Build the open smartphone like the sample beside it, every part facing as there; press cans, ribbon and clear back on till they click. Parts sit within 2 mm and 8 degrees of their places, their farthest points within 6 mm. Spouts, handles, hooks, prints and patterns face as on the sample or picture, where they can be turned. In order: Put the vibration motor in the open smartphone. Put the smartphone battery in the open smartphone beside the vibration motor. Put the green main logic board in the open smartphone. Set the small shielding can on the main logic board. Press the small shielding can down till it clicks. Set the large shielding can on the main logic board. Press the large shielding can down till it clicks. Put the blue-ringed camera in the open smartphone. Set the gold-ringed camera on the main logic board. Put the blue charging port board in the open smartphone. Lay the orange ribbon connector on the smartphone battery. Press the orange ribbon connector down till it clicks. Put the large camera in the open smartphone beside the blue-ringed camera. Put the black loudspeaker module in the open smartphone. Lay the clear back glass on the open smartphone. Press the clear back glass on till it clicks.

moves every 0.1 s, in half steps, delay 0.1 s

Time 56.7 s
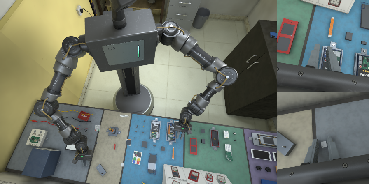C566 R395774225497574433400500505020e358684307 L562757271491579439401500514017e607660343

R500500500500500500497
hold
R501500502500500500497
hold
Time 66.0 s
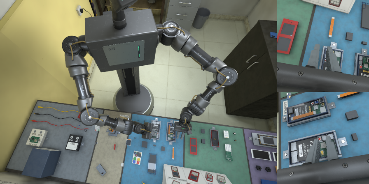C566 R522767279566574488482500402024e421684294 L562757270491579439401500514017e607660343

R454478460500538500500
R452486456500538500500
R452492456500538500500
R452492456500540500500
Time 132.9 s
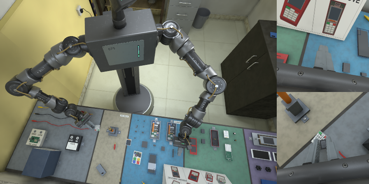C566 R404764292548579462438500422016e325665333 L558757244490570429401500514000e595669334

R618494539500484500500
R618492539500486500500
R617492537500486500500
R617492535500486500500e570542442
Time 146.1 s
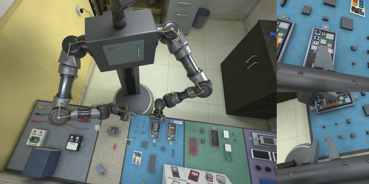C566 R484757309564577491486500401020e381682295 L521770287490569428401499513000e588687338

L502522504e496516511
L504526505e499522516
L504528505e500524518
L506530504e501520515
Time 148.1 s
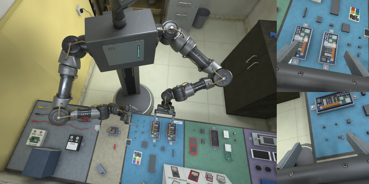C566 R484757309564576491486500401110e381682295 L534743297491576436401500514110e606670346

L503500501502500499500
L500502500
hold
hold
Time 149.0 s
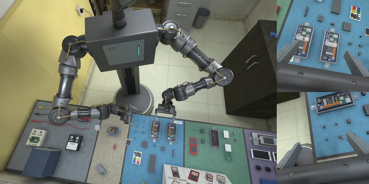C566 R484757309564576491486500401110e381682295 L534743298491577436401500514110e606669346

hold
hold
hold
hold
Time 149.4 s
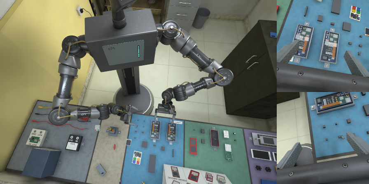C566 R484757309564576491486500401110e381682295 L534743298491577436401500514110e606669346

hold
hold
hold
hold
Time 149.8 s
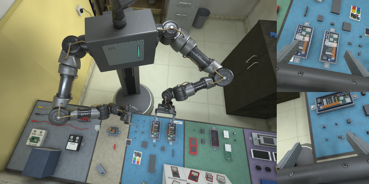C566 R484757309564576491486500401110e381682295 L534743298491577436401500514110e606669346

done
